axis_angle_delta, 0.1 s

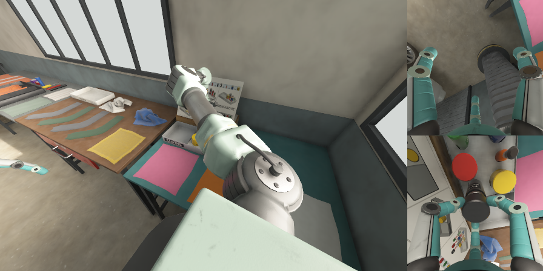R 426 -681 185, -1 0 -100, 62 78 0, 45, tips 0 -30 146, 28 16 146, -26 16 146. L 550 46 347, 0 0 -100, 0 -100 0, 142, tips 0 82 147, 71 -41 147, -71 -41 147. Base. Head -60 42. Camera 70 -75 664, 37 -64 -67, -87 -50 0

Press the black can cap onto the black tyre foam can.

right position: 0.0 0.0 -0.7; rotation: -0.35 -0.94 0.02 0.3; gripper: 3.1; thumb: 0.0 1.3 -0.5; index: -1.9 -1.0 -0.8; middle: 1.8 -1.1 -0.8
left position: 0.0 0.0 0.0; rotation: -0.65 -0.76 0.01 0.1
base: 0.0 0.0 0.0
